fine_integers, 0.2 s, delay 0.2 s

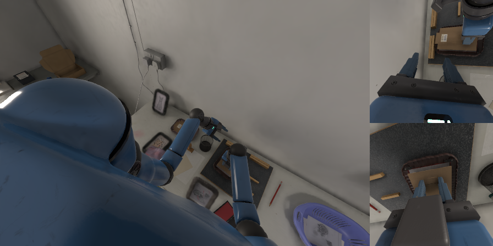R 473 18 904, 5 -1 -100, 8 100 0, 35. L 559 136 1030, 36 -61 -71, -86 7 -50, 62. Base. Camera 87 45 1746, 46 36 -81, 61 -79 0
47305,1782,90411,1275,30885,-80,3470,55900,13579,102974,17334,-22241,11533,6244,0,0,0

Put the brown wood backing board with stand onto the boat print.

47399,1819,89079,1282,30886,-63,2406,55950,13571,102945,17335,-22239,11527,6245,1,6,2
